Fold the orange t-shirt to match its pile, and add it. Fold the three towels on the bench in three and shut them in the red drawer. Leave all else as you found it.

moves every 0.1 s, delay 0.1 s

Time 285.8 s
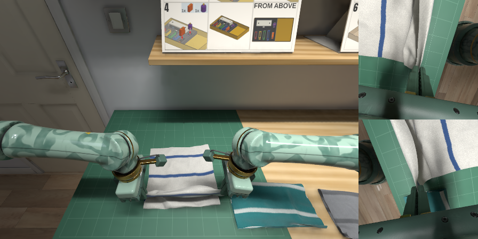C544 R533623297487599493506508600002e610559282 L471623295514599492498492400003e394552292 E500543

R498500472493497503500 L498500470493499498500
R498501472493498503500 L498501471493500498500
R500504473494499503500 L499504473494500498500
R500508475495500502500 L499508474495500498500
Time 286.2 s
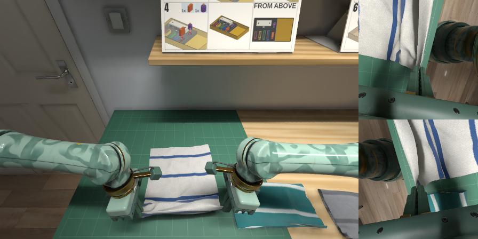C544 R532623285482597483502517598002e612560280 L470623283518597482499482402003e390554290 E500543

R500511477496500502500 L500510476496500498500
R500511480497500501500 L500511480497500498500
R501509485498500501500 L500509485498500499500
R501506489498500501500 L499507490
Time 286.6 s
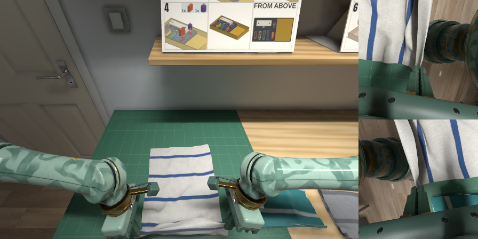C544 R532628276480596478502523597002e614564276 L470628274520595477498477403003e389559287 E500543

R501503495 L500503495499500500500
R500501498
hold
hold
R500496504 L499496504499500500500
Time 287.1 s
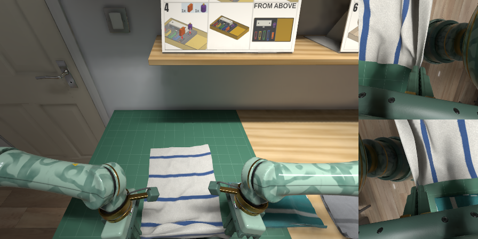C544 R532629274479595477502524597002e614565275 L470629272520595476498476403003e389560286 E500543

R500492509499500499500 L499492508
R500489515497499499500 L499489513498500501500
R499488520497499499500 L499488517497500502500
R500490522497500498500 L500489519497500502500
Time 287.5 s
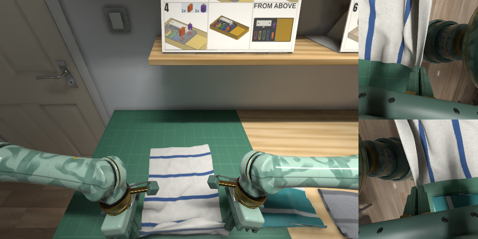C543 R532626278480595475501526597002e613563277 L470627275520595474498474403003e389558287 E500543

R500493521497500498500 L500492520497500502500
R500497521497499498500 L500497520497501502500
R499501522497499497500 L499501520497501503500
R499504522497499497500 L499505520497501503500
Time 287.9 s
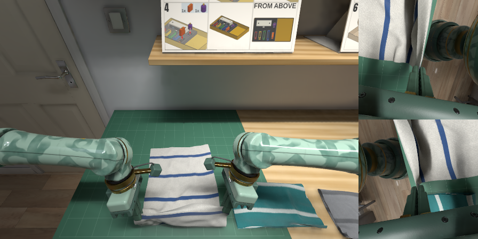C544 R532624287483594470501530595002e610560282 L470623284517594470499469405003e391554290 E500543

R500507522497499497500 L499508520497501503500
R500509522497499497500 L500509520497501503500
R500510522497499497500 L500510519497501503500
R499510521497499497500 L500511519497501503500
